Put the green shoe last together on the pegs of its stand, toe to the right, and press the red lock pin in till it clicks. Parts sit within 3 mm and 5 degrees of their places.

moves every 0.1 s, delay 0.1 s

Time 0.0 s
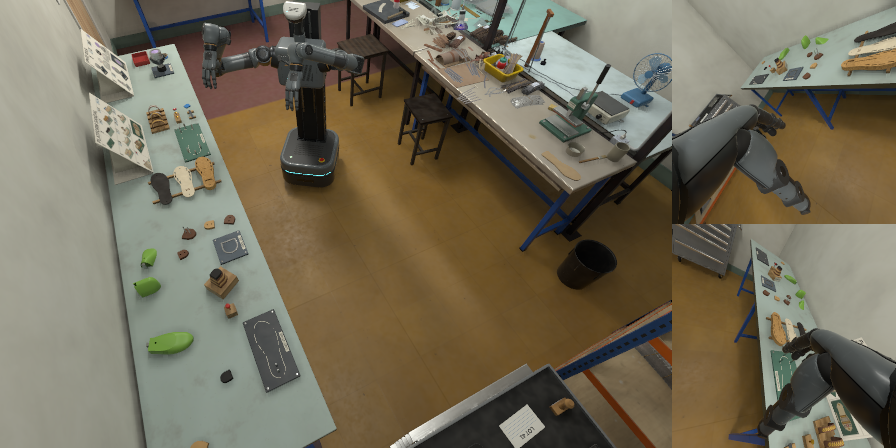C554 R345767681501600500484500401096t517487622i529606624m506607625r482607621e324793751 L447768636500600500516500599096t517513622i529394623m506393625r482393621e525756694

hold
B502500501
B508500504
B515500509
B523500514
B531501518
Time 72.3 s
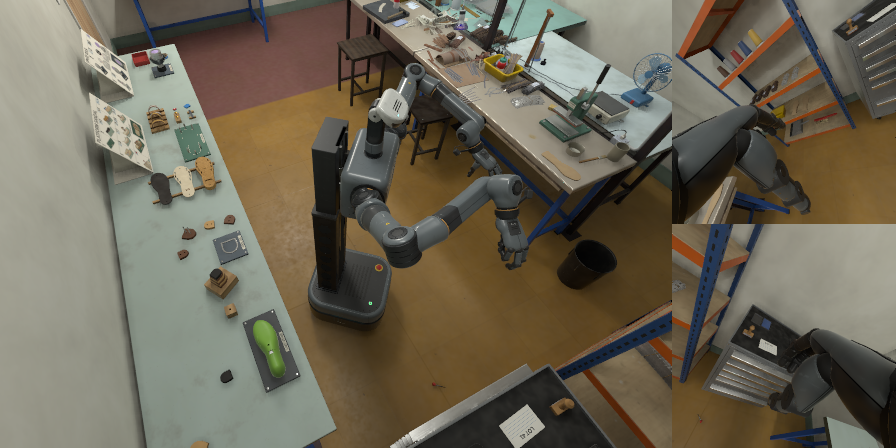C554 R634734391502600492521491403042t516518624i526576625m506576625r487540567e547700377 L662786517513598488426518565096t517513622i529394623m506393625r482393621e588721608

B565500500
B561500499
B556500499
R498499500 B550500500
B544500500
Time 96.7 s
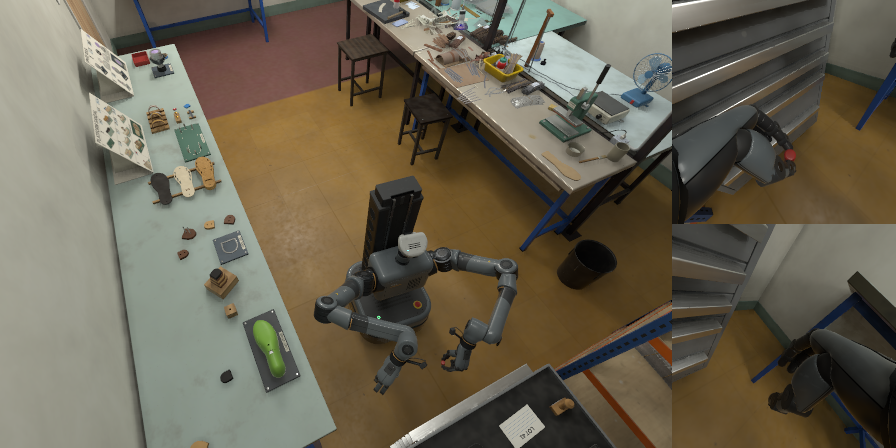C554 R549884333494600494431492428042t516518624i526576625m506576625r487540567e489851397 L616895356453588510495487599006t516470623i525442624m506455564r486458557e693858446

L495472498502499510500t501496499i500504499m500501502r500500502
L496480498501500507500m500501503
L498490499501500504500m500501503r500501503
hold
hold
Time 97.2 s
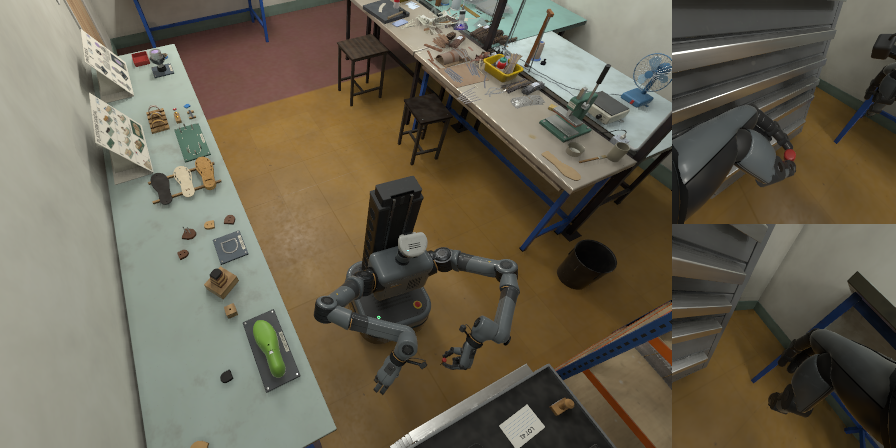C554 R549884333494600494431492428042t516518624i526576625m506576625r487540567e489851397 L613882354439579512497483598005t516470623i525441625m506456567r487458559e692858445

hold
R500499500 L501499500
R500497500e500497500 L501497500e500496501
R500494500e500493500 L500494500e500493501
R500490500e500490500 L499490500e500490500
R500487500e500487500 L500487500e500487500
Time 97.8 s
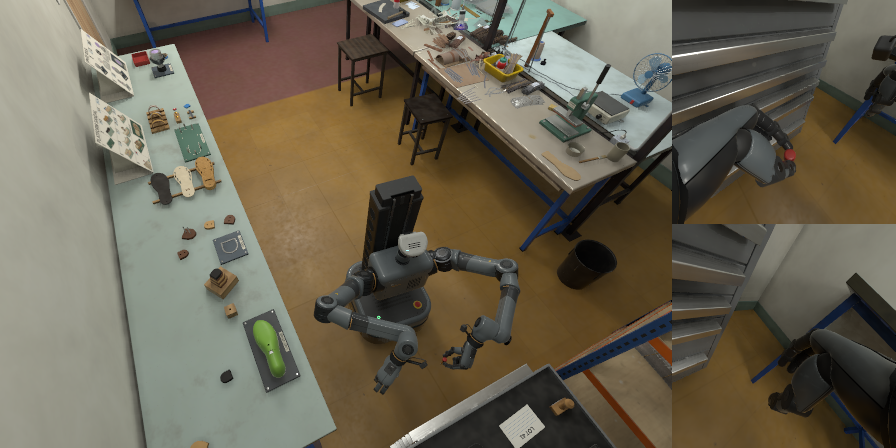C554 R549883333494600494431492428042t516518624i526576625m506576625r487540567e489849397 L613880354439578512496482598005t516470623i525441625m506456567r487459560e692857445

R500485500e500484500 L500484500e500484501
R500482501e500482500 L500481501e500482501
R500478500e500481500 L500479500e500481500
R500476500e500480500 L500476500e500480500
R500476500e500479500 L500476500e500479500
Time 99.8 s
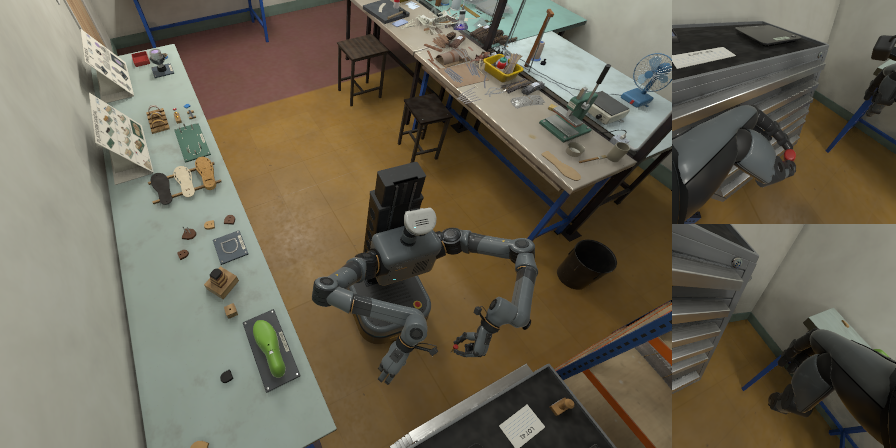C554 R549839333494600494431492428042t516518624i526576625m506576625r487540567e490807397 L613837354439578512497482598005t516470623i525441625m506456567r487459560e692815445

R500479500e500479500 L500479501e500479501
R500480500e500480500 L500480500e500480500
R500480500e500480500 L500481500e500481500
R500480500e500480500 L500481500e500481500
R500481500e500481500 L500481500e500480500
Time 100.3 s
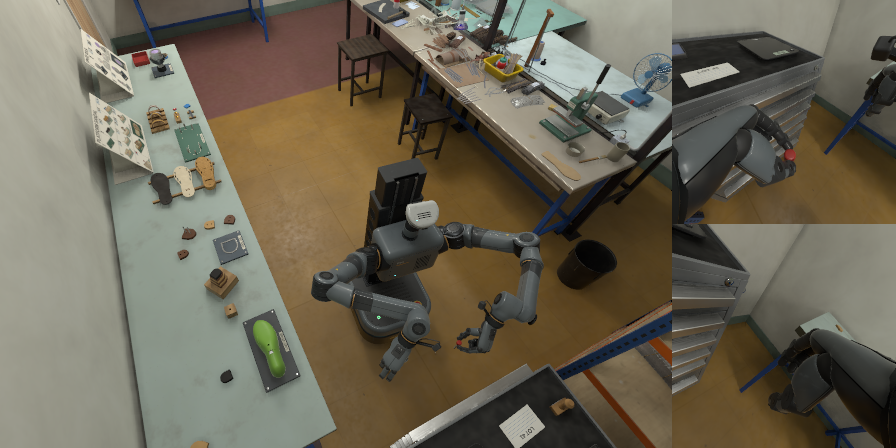C554 R549828333494600494431492428042t516518624i526576625m506576625r487540567e490796397 L613825354439578512497482598005t516470623i525441625m506456567r487459560e692803445

R500481500e500481500 L500480500e500480500
R500480500e500480500 L500479500e500480500
R500480500e500480500 L500480500e500480500
R500479500e500480500 L500480500e500480500
R500481500e500480500 L499480500e500481500
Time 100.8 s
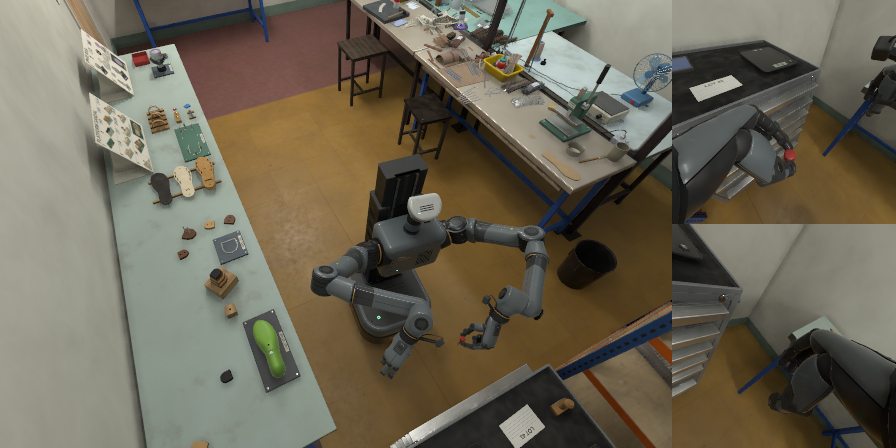C554 R549817333494600494431492428042t516518624i526576625m506576625r487540567e490785397 L613815354439578512496482598005t516470623i525441625m506456567r487459560e692792445

R500480501e500480500 L500480500e500481500
R500480501e500481500 L500480500e500480501
R500481500e500481500 L500481500e501481501
R500481500e500481500 L500480500e501481500
R500481500e500480500 L500481500e501480501
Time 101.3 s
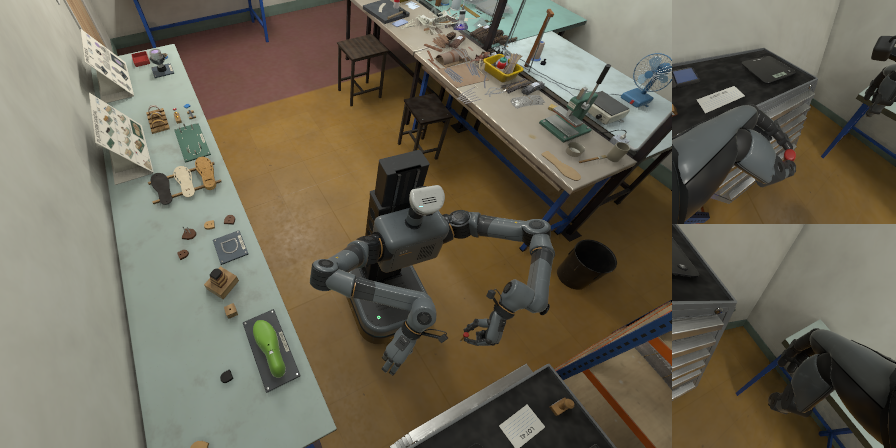C554 R549806333494600494431492428042t516518624i526576625m506576625r487540567e490774397 L613804354439578512496483598005t516470623i525441625m506456567r487459560e692781445

R500479500e500480500 L500479501e500479501
R500479500e500480500 L500479501e500480500
R500480500e500480500 L500480500e500481500
R500481500e500481500 L500482500e500481500
R500482500e500481500 L500482500e500481500
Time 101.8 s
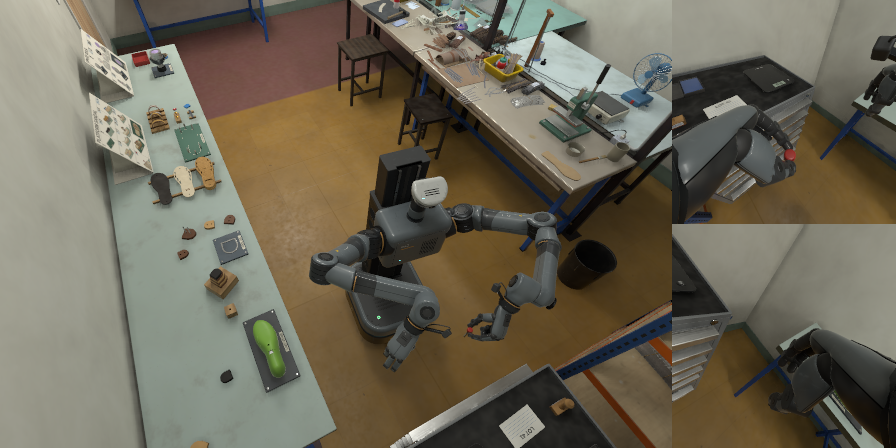C554 R549795333494600494431492428042t516518624i526576625m506576625r487540567e490763397 L613792354439578512497482598005t516470623i525441625m506456567r487459560e692770445

R500482501e499481500 L500481500e501481500
R500483501e499481500 L500483500e501481500
R500486500e499482500 L500487500e501483501
R500490500e500487500 L500490500e501488501
R500493500e500493500 L500493500e500493501
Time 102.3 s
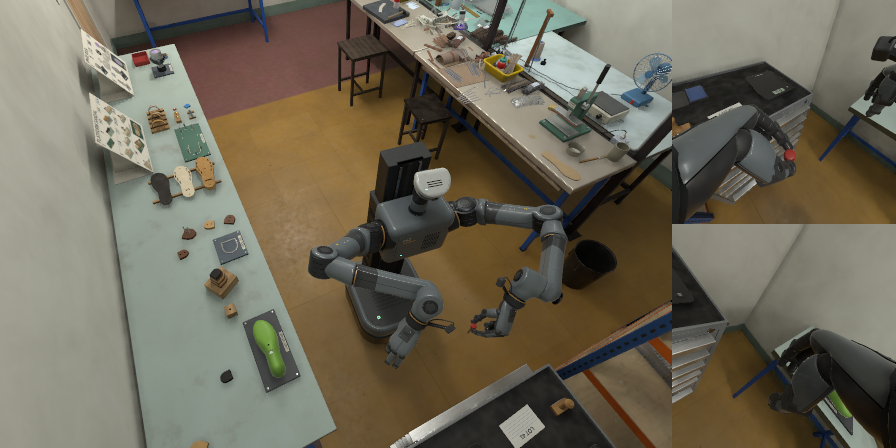C554 R549786333494600494431492428042t516518624i526576625m506576625r487540567e490752397 L613783354439578512496483598005t516470623i525441625m506456567r487459560e692760445

Re500497500
hold
hold
hold
B501500497
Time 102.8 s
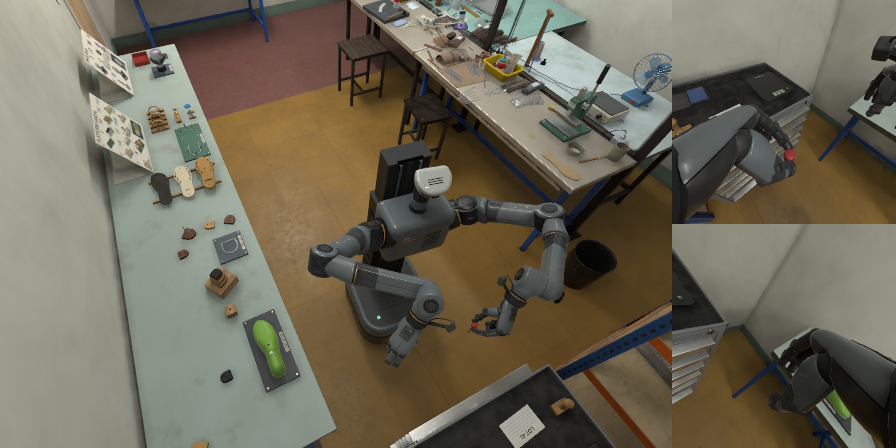C554 R549784333494600494431492428042t516518624i526576625m506576625r487540567e489751397 L613782354439578512496482598005t516470623i525441625m506456567r487459560e692758445

B503500492
B505500483
B507500474
R498500499 L498500500 B510500465
B513499458
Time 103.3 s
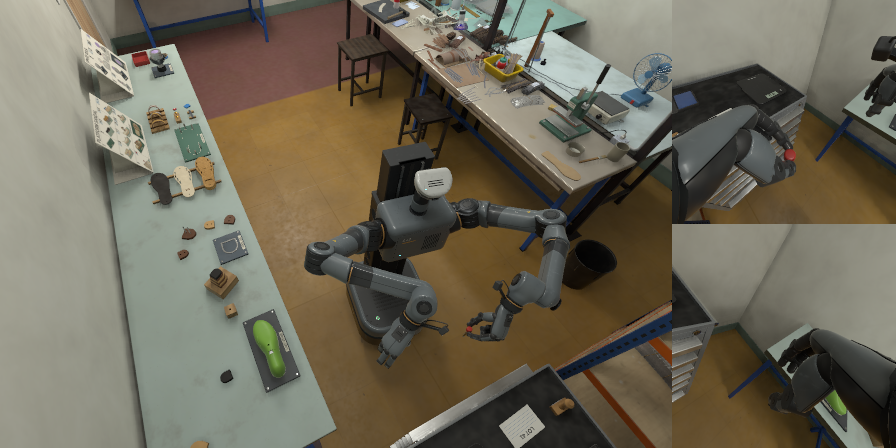C554 R542784333494600494427491432042t516518624i526576625m506576625r487540567e486751399 L607782350440578515502483598005t516470623i525441625m506456567r487459560e691758438

B515499452
R499500500 L499500499 B517499447
B519499442
B520499436
B522499430
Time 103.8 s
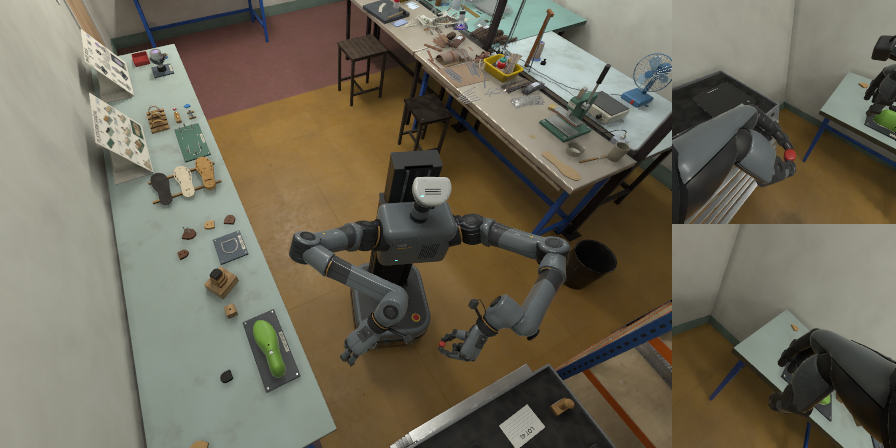C554 R514784334493600496415492448042t516518624i526576625m506576625r487540567e474751410 L581782338444578527522482596005t516470623i525441625m506456567r487459560e682758408

L499499500 B523498425
R499500500 B524498422
B525498421
B526498421
B526498419
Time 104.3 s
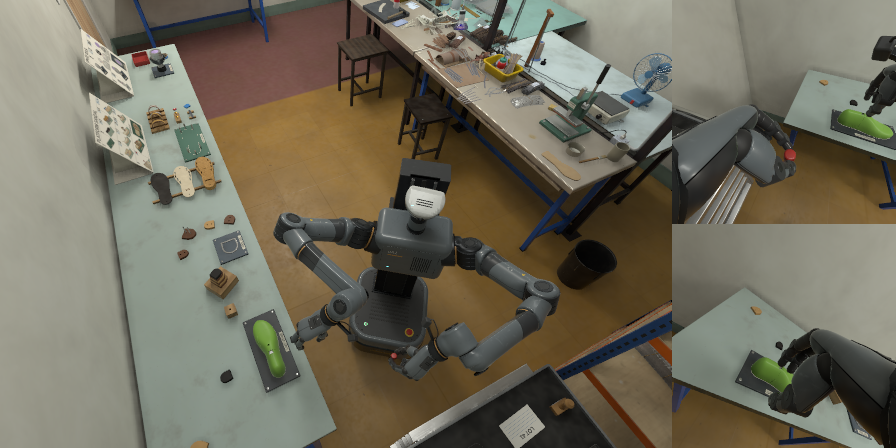C554 R476784345492600498404492475042t516518624i526576625m506576625r487540567e460751429 L541782329454578542549482585005t516470623i525441625m506456567r487459560e659758368

B525498419
B525498420
B525498423
B524498425
B523498428
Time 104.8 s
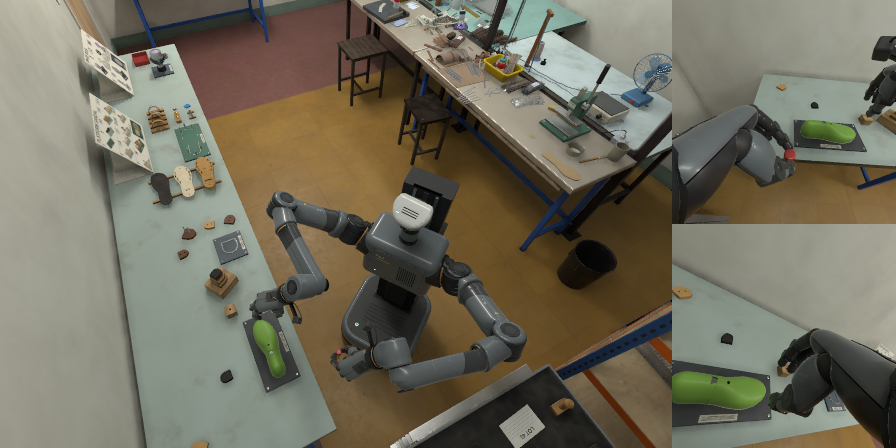C554 R441784369492600501400492505042t516518624i526576625m506576625r487540567e452751453 L498782333469578554573482566005t516470623i525441625m506456567r487459560e623758334

B521498432
B520498438
B518498444
B516499450
B514499457
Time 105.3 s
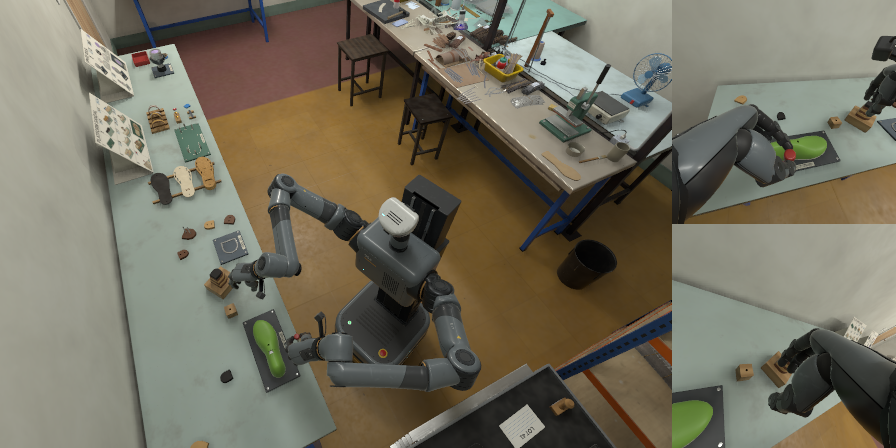C554 R419784394492600503405492530042t516518624i526576625m506576625r487540567e451751474 L466782346484578560587482547005t516470623i525441625m506456567r487459560e586758316

R501499500 B512499463
B509499469
L501500499 B506499477
R501499499 B504499486
L502499499500500501500 B502499494
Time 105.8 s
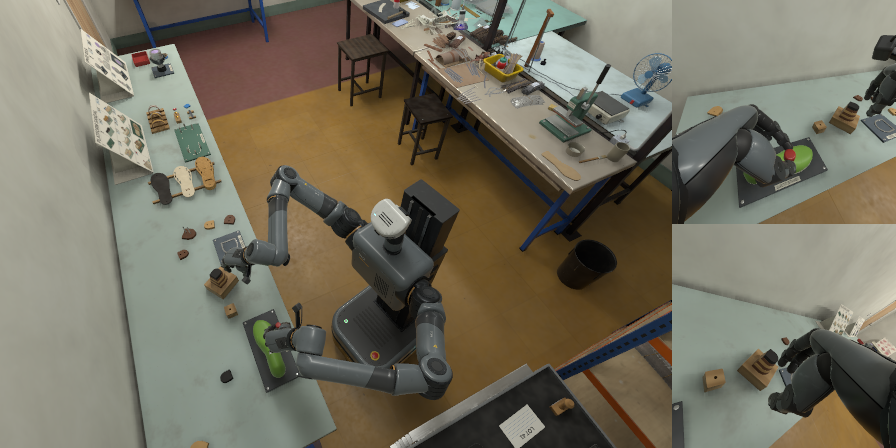C554 R412784408493600503409492541042t516518624i526576625m506576625r487540567e452751485 L453782354491578561592482536005t516470623i525441625m506456567r487459560e565758310

hold
hold
R501500500
hold
R500500500
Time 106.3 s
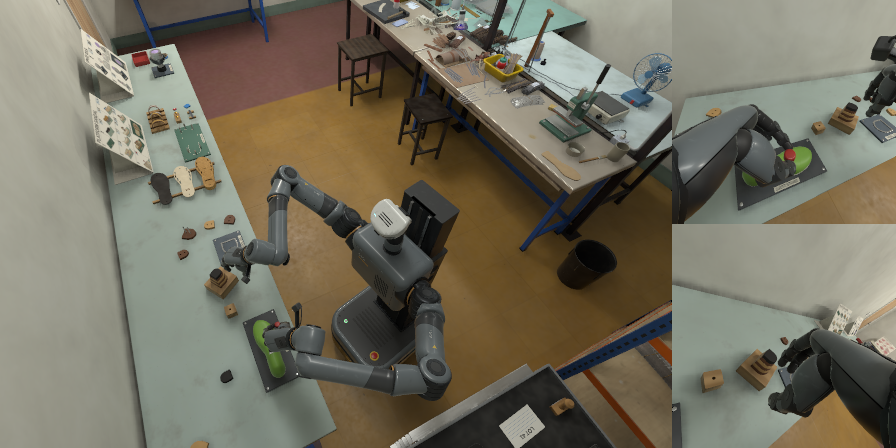C554 R412784408492600504409492541042t516518624i526576625m506576625r487540567e452751485 L452782355490578561592483536005t516470623i525441625m506456567r487459560e564758310

hold
hold
R502501499500494500500 L498501500 B500500500
R503503499500487501500 L496503499
R504505498500480501500 L493505498
R506507497500474501500 L490507497
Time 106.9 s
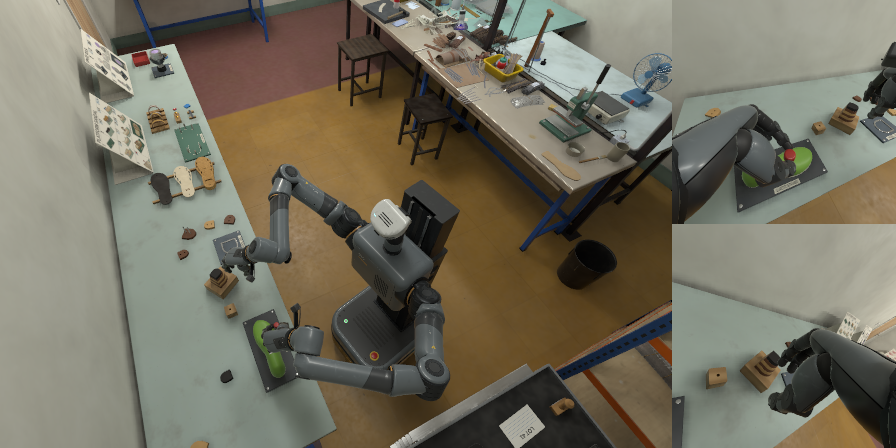C554 R412785407491600503405491528042t516518624i526576625m506576625r487540567e453752488 L451783354491578562592483536005t516470623i525441625m506456567r487459560e563758310

R507508497500470501500 L489508496
R507509497500468501500 L489508497499500500500
R507509497499467502500 L488508496
R507508497499466502500 L488509497
R507508497499466501500 L489509496
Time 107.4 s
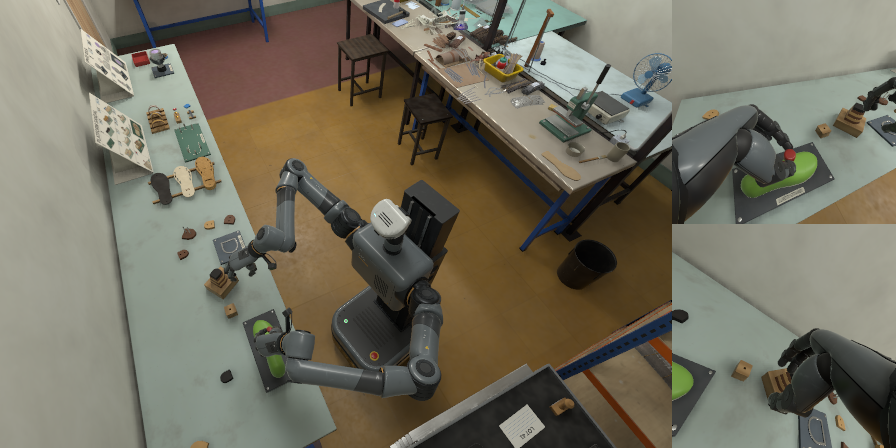C554 R416790405488599497405487470042t516518624i526576625m506576625r487540567e458759503 L445787352491579561592483536005t516470623i525441625m506456567r487459560e558760310

R506508496498467501500 L489509496
R506509496498467501500 L491511497
R506509497498467500500 L493514498
R505508497498469500500 L496517498
R504507497498473500500 L499519499
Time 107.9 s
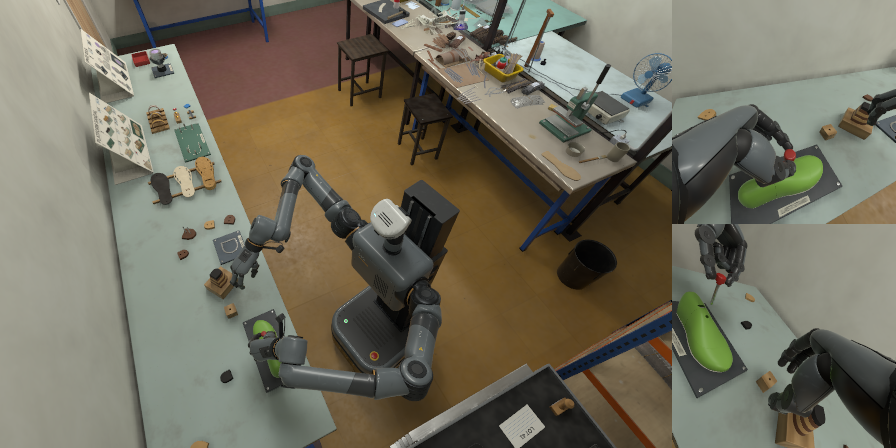C554 R419794403490599487442484420042t516518624i526576625m506576625r487540567e465764513 L440794351491579561592483536005t516470623i525441625m506456567r487459560e554763310

R503505498499480500500 L500515500
R502503498499487500500 L501510500
R502501499499493500500
L500501500
hold
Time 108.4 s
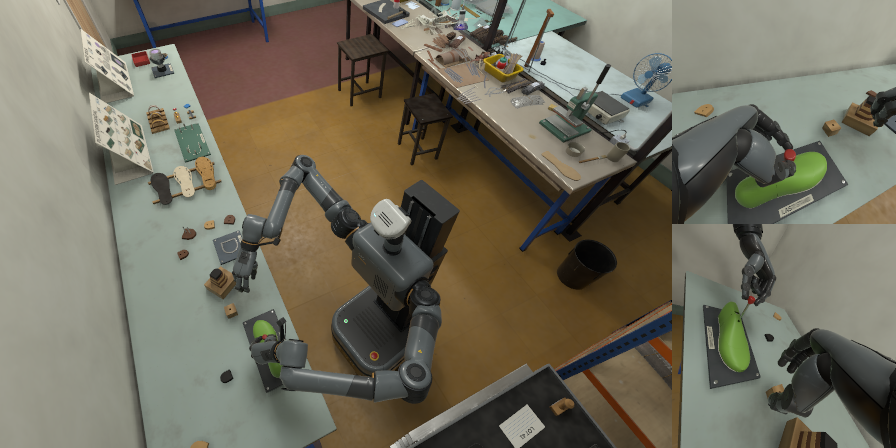C554 R421796402494598483466482408042t516518624i526576625m506576625r487540567e466765514 L440799351491579561592483536005t516470623i525441625m506456567r487459560e554766309

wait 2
L500501500499500500500
L500502501499500501500
L500503501
L500504500
L500504500
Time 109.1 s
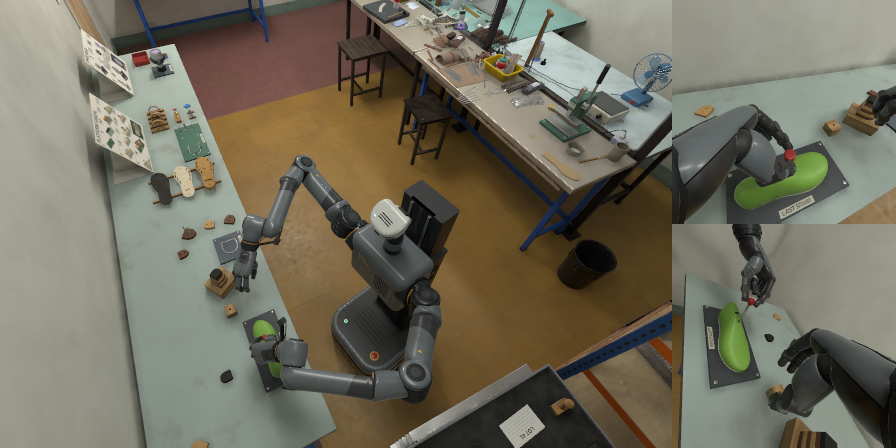C554 R421796402494598483466482408042t516518624i526576625m506576625r487540567e466765514 L439800351490579560592484536005t516470623i525441625m506456567r487459560e554766309

L501504500
L501503500
L500503500
L500503500e500497501
L500503500
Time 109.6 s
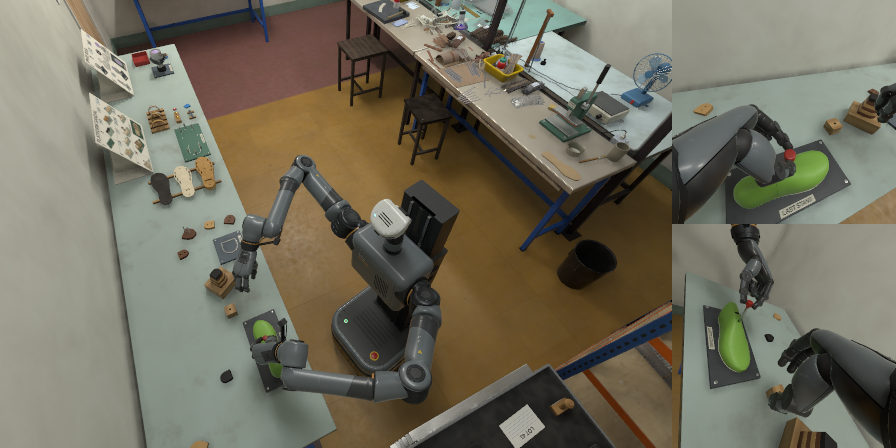C554 R421796402494598483466482408042t516518624i526576625m506576625r487540567e466765514 L440803351490579560592484536005t516470623i525441625m506456567r487459560e554767309

L500503499
hold
L500501500
hold
hold
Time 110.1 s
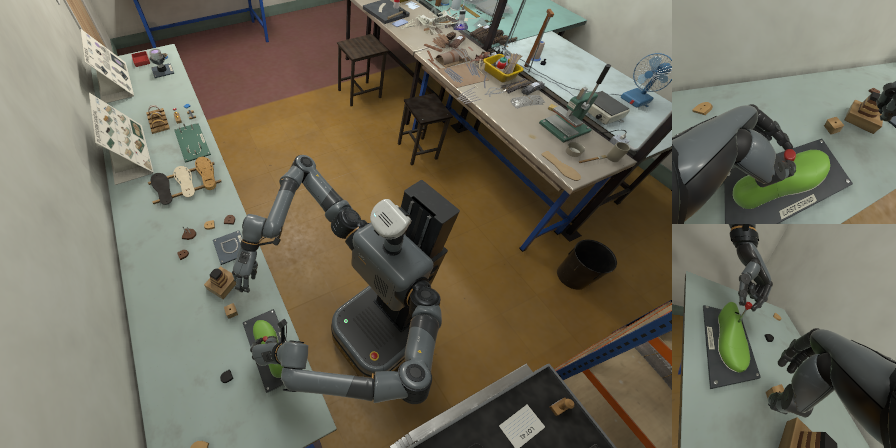C554 R421796402494598483466482408042t516518624i526576625m506576625r487540567e466765514 L439804351490579560592484536005t516470623i525441625m506456567r487459560e554767309

hold
L500501500
L501503500
L501505500
L500505499
L500505500
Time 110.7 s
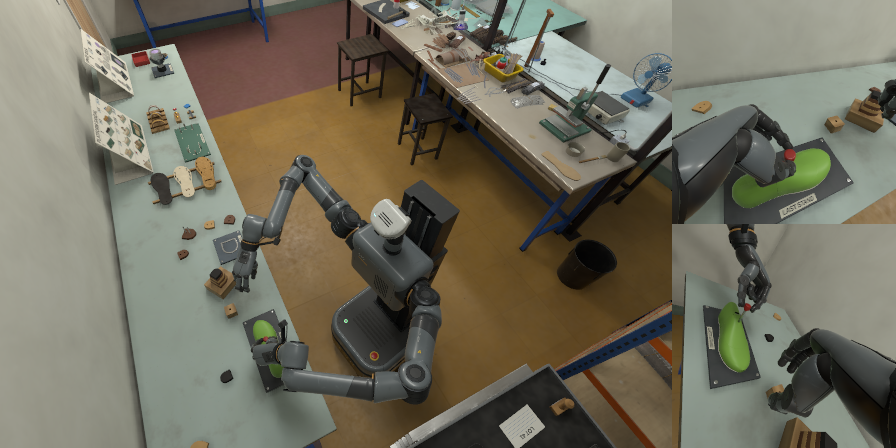C554 R421796402494598483466482408042t516518624i526576625m506576625r487540567e466765514 L440805351490579560592484536005t516470623i525441625m506456567r487459560e554767309

L500505500
L500505500
L500505500
L501505500
L500499500t500496500m500500501r500500501
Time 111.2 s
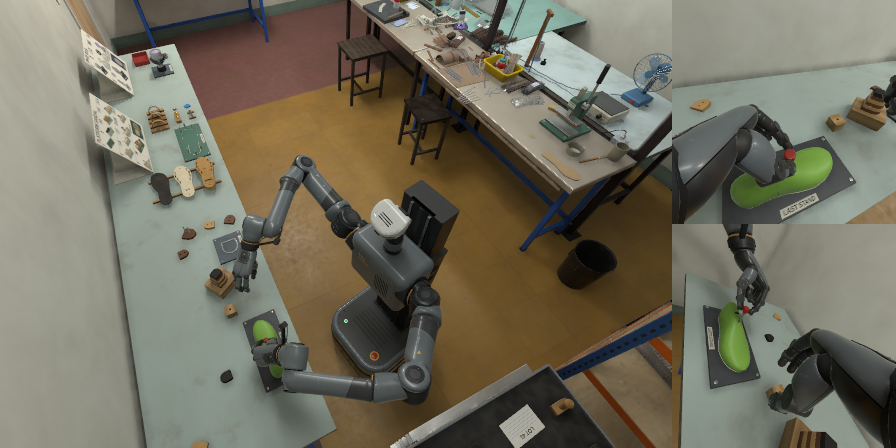C554 R421796402494598483466482408042t516518624i526576625m506576625r487540567e466765514 L440808350490579560592485536005t517470623i525441625m506456567r487459560e554768309

hold
hold
hold
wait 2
L501500500
L501501501
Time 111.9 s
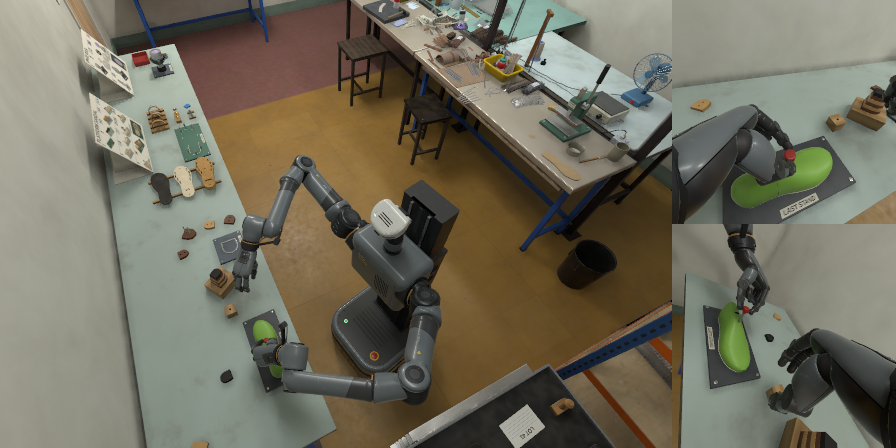C554 R421796402494598483466482408042t516518624i526576625m506576625r487540567e466765514 L439808350490579560592484536005t516470624i525441625m506456568r487459561e554768309

L500502500
L500503500
L501504500
L501504500499500500500t501495498i500506498m500500499r500500499
L500503500t501493498
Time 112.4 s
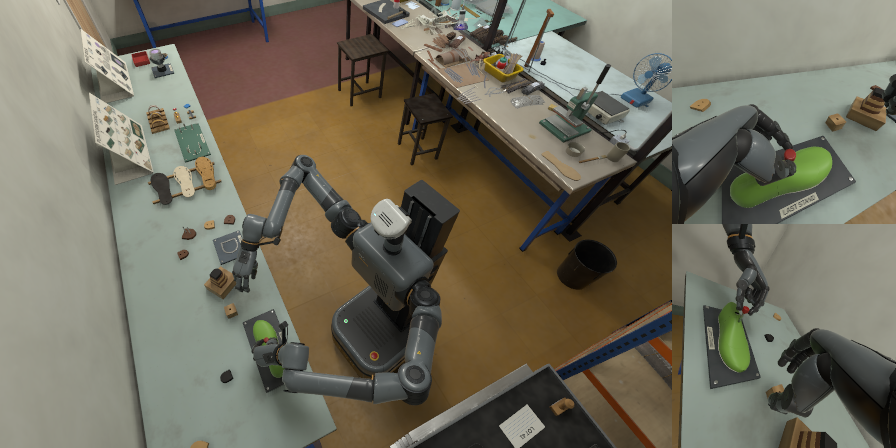C554 R421796402494598483466482408042t516518624i526576625m506576625r487540567e466765514 L440808351490579560592485536005t516470624i525441625m506456568r487459561e554769308

Lt501492498i500507498m500499498r500499498
Lt501491498m500500497r500499498
Li500508497m500500497r500499497
L500500500500500500500t501491498m500499498
hold
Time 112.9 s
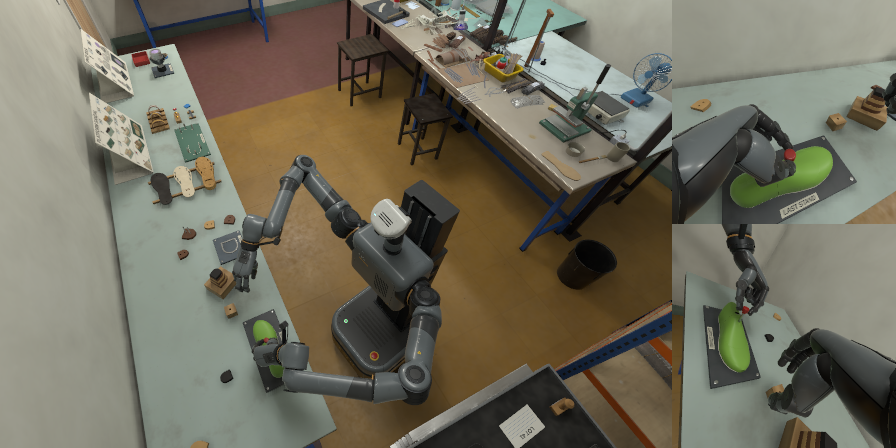C554 R421796402494598483466482408042t516518624i526576625m506576625r487540567e466765514 L440808351489579560592485536005t516470623i524442625m506456565r487458558e554768308

Lm500499499
hold
Lt501492498i499507498
Lt501497499i500503499
Lt500501500i500499500
Lt500501500m500500501
Lt500502500i500498500
Lt500502500i500498500
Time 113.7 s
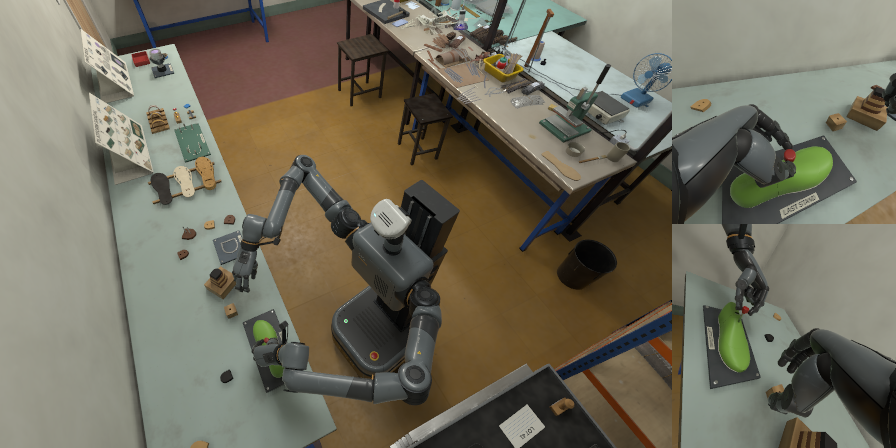C554 R421796402494598483466482408042t516518624i526576625m506576625r487540567e466765514 L440808351490579560592485536008t515472623i525440625m506455564r486457557e554768308

Lt500505500i500495500r500500501
Lt501509500i501489500m500501505r500501504
Lt501506500m500500506r500501505
Lt501503500m500500506r500501505
Li500497500m500500505r500501505
Lm500501504r500501504
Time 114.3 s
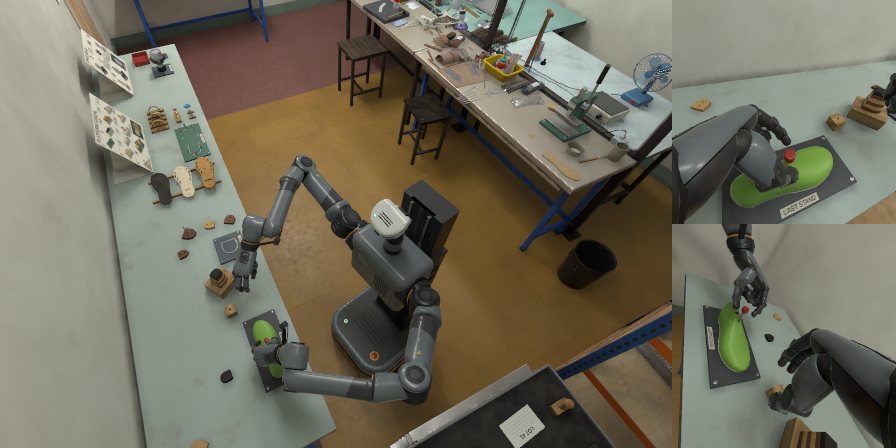C554 R421796402494598483466482408042t516518624i526576625m506576625r487540567e466765514 L440808351490579560592485536021t516480623i526429625m506455570r487459562e554768308

Lm500501503r500501503
hold
Lr500500501
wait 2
L501494498
L501487496499500499500
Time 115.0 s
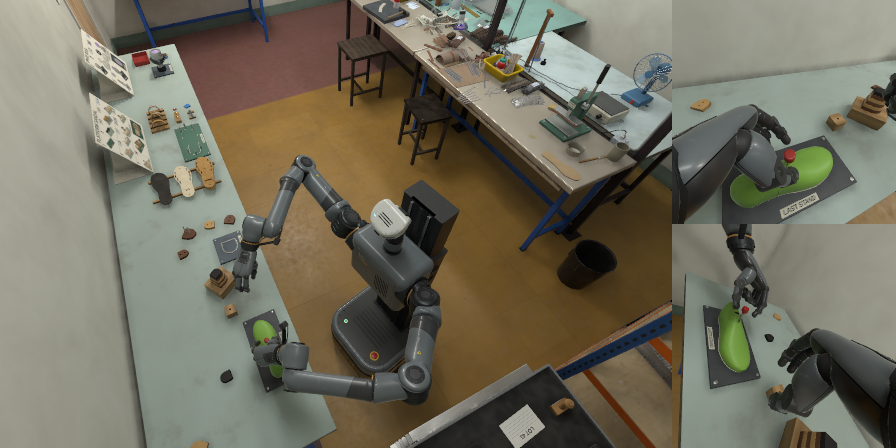C554 R421796402494598483466482408042t516518624i526576625m506576625r487540567e466765514 L440808351490579560592485536021t516480624i526428625m506456575r487460567e554768308

L501482497491500498500
L501480501482500497500
L501483505475500495500
L500488508472500495500
L500492507473500495500
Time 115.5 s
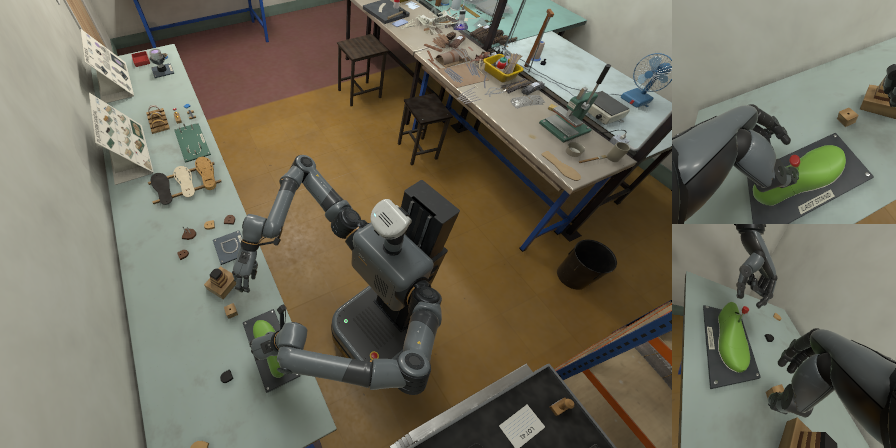C554 R421796402494598483466482408042t516518624i526576625m506576625r487540567e466765514 L440800350494594534591491540021t516480624i526428625m506456575r487460567e551758313

L500494506476500495500
L500496505482500497500e489478521
L500497504487500498500e493485515
Le496493508
hold
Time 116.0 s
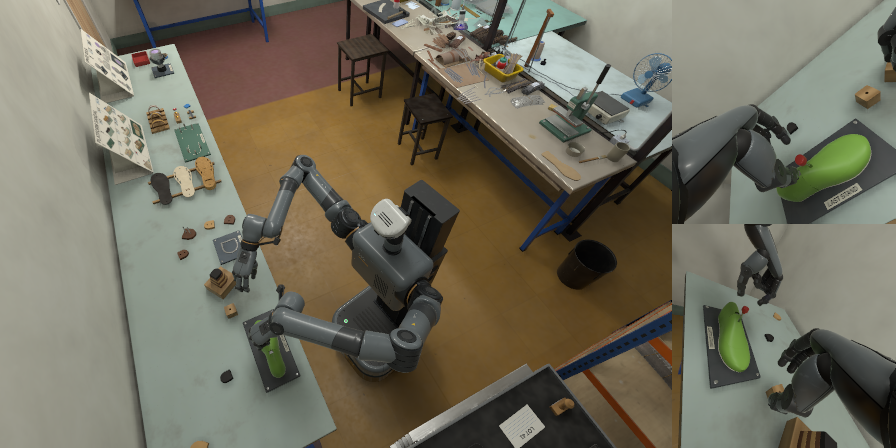C554 R421796402494598483466482408042t516518624i526576625m506576625r487540567e466765514 L441797352500600500591500541021t516480624i526428625m506456575r487460567e545745324

hold
hold
hold
Lt500504501i500495502m500500505
Lt500514502i501486502m500495522
Lt500524500i502475500m500473542
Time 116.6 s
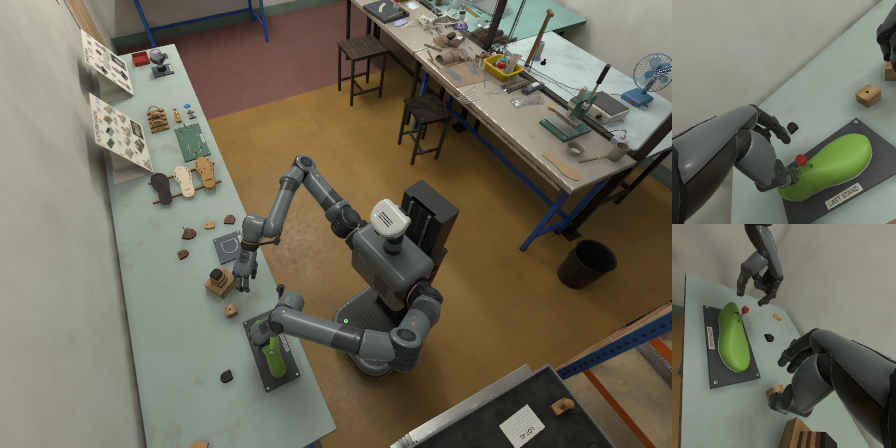C554 R421796402494598483466482408042t516518624i526576625m506576625r487540567e466765514 L441798351501600500591500541025t516482624i526425626m506457578r487460567e545745325

Lt501527498i502475498m500448543
Lt501520497m500448526
Li501490498m500463507
Lm500482500
Lm500492499
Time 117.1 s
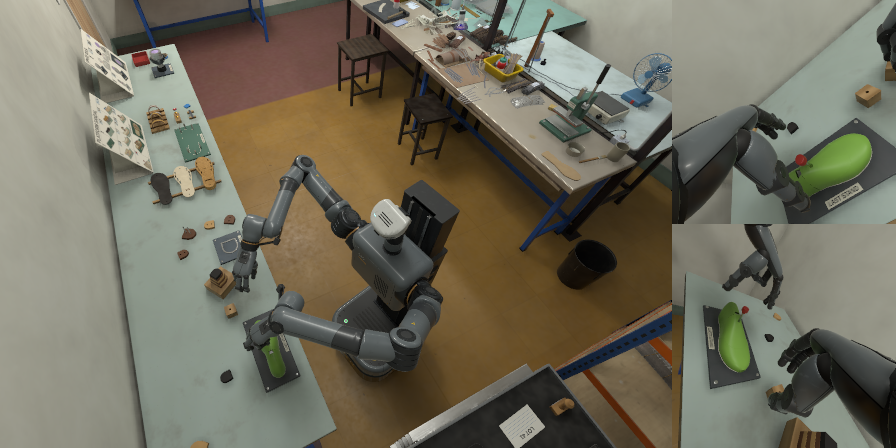C554 R421796402494598483466482408042t516518624i526576625m506576625r487540567e466765514 L441798351501600500591500541096t517512622i529395624m506398625r487460567e545745325

hold
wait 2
L500501500t500497501i500501500m500501500
L498506503t500488502i499506501m500506500
L496512505t500483501i499510500m500512500
L496516504i499509499m500512500
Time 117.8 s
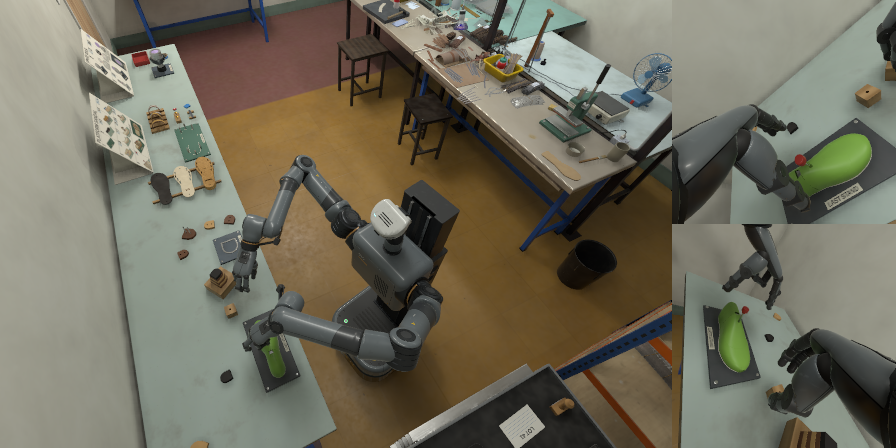C554 R421796402494598483466482408042t516518624i526576625m506576625r487540567e466765514 L440799352501600500591500541095t517509623i528400625m506395625r487460567e544745325

L498519503t500490499m500512500
L500516501t500489500i499507499m500512500
L500510500t500486500i499511500m500512500
L500505500t500486500i499512500m500512500
Lt500490500i499512500m500512500
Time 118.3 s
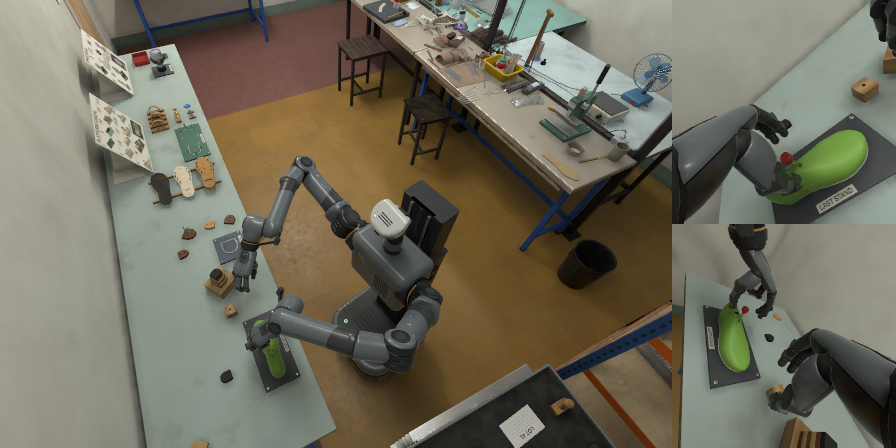C554 R421796402494598483466482408042t516518624i526576625m506576625r487540567e466765514 L439807353501600500591500541056t517487623i527415625m506415625r487460567e542747325

Lt500499500i499510500m500511500
Lt500499500i500505500m500505500
Lt500499500i500504500m500503500
Lt500502500i500501500
Lt500496499i500504499m500504499r500500499
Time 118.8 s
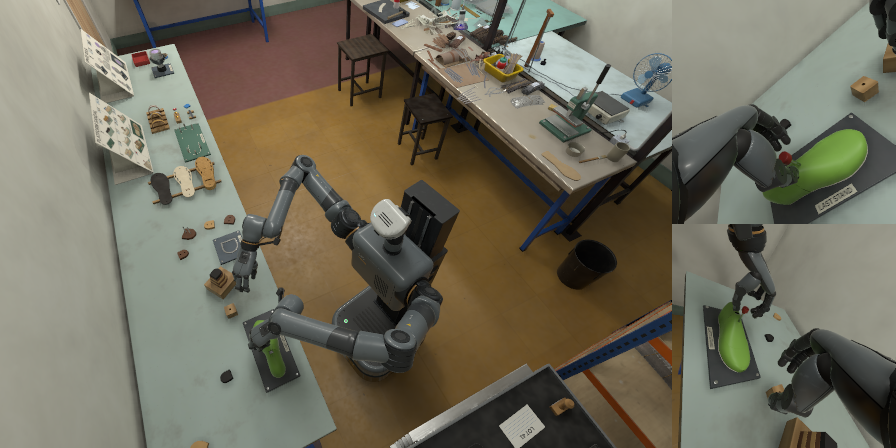C554 R421796402494598483466482408042t516518624i526576625m506576625r487540567e466765514 L439807353501600500591500541034t517479623i526428625m506428625r487460567e542747325

Lt500496500i500504500m500505500r500500501
Li500504500m500505500r500500501
Lt500497501i500503501m500504501
Lt500497500i500504500m500505500
Lt500496500i500505500m500505500r500500499
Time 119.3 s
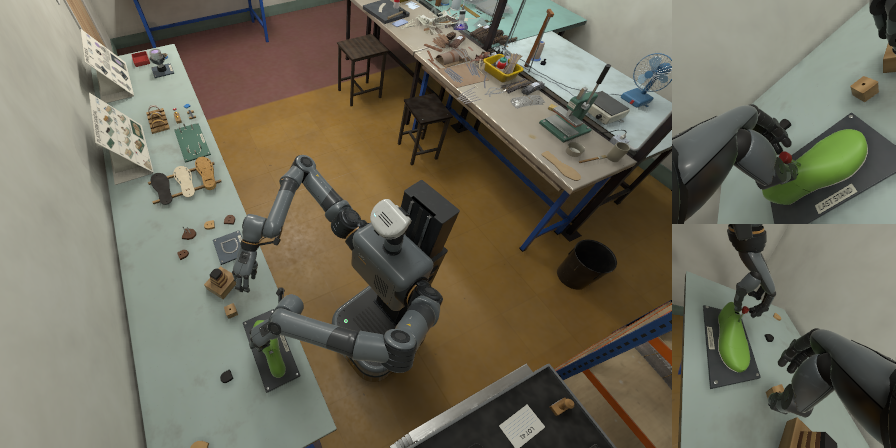C554 R421796402494598483466482408042t516518624i526576625m506576625r487540567e466765514 L439807353501600500591500541025t517475624i525433625m506435625r487460567e542747325

Lt500495500i499506500m500506500
Li500505500m500505500
Lt499496500i499506500m500505500
Lt499500500i499506500m500501500
Li499506500
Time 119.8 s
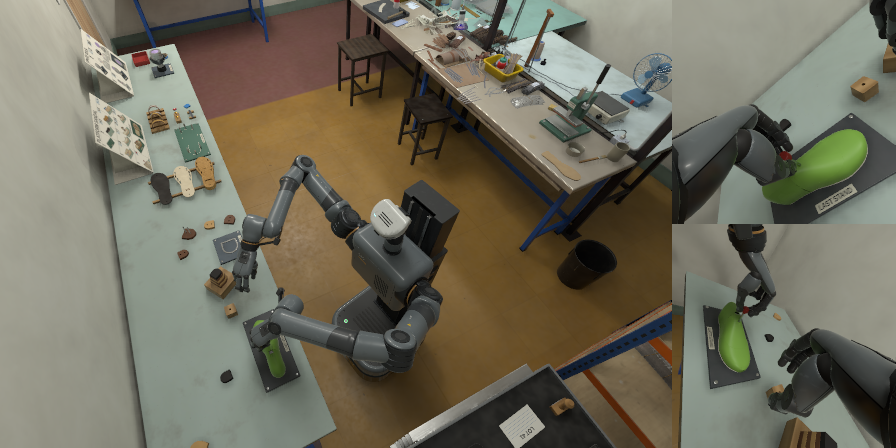C554 R421796402494598483466482408042t516518624i526576625m506576625r487540567e466765514 L439807353501600500591500541012t517470624i524442625m506441625r487460566e542747325

Lt500497499i500505499m500502499
Lt502482495i499507497m500509496r500500499
Lt503471490i499511495m500513494r500500497
Lt503472490i499511495m500513494
Li499512495m500514493r500500497
